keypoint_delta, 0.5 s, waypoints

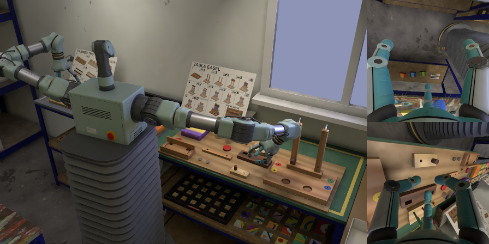R 311 1014 1398, -54 80 26, -39 -52 76, 34, tips 0 -25 147, 22 12 146, -21 13 147. L -667 780 1786, 0 100 0, 100 0 6, 142, tips 0 82 147, 71 -41 147, -71 -41 147. Base. Camera 1131, -1 50 86, 100 3 0

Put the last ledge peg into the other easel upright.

R441560489416422540487425558t500500500i500500500m500500500 L500500500
